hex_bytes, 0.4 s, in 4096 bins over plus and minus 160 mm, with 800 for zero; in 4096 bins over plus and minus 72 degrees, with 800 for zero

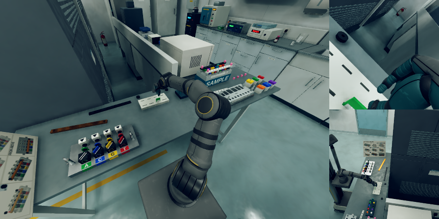R -49 489 634, -4 100 9, -42 -9 90, 7, tips 13 25 105, 13 53 105, 6 37 62. Base. Camera 584, 0 72 70, 100 0 0

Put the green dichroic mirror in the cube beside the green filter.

80E7E393C80C805801EA7800800800800800800800800800800800800
